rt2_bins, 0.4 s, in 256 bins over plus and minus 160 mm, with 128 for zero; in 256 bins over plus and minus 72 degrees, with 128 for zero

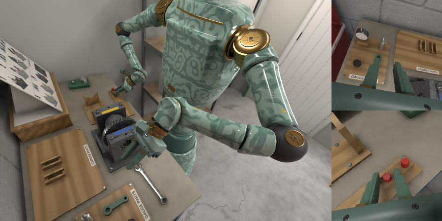R 312 -356 844, 67 -38 -64, -49 -87 0, 27. L 502 252 1052, 72 0 -70, 0 -100 0, 27. Base. Camera 588 489 1501, -48 -55 -68, -81 57 11

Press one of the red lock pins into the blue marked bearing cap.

0 128 128 128 128 128 128 255 128 128 128 128 128 128 192 128 128 128
